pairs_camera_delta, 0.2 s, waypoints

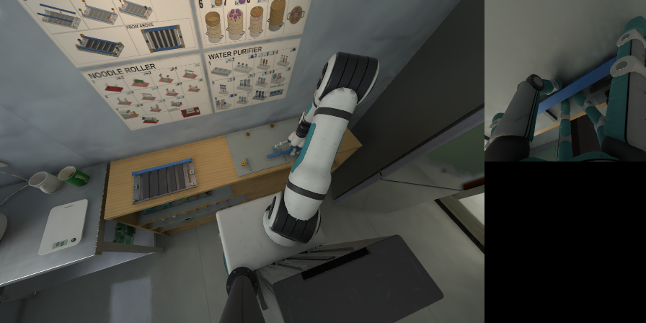R 306 -69 981, -3 52 86, 30 82 -48, 28, tips 0 -22 147, 111 -36 131, 13 17 147, -13 18 147, -113 -37 129. Base. Camera 1631, 0 -51 -86

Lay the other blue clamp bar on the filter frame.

position x=+0 y=+1 z=+1 rotation rx=+0.0 ry=-0.1 rz=+0.1 grip=-3 thumb thumb_x=+0 thumb_y=+2 thumb_z=+0 index index_x=+2 index_y=-1 index_z=-2 middle middle_x=-1 middle_y=-2 middle_z=+0 ring ring_x=+1 ring_y=-2 ring_z=+0 little little_x=+0 little_y=+0 little_z=+0 | base forward=+0 left=+0 turn_left=+0.0
